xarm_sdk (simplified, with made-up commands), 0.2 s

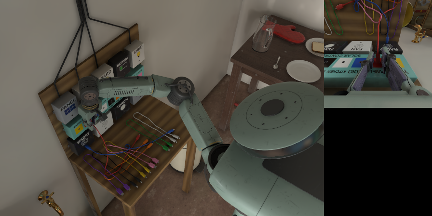R 803 116 205, 19 0 -98, 1 100 0, 19. Base. Camera 80 568 1250, 39 -51 -77, -80 -60 0
arm.set_servo_cartesian([802.7, 115.9, 204.9, 179.8, 10.7, 179.4])
arm.set_gripper_position(137)
base.move(0.0, 0.0, 0.0)

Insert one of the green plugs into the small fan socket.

arm.set_servo_cartesian([792.3, 113.1, 221.9, 180.1, 10.3, 182.5])
arm.set_gripper_position(162)
base.move(0.1, 0.0, 0.0)
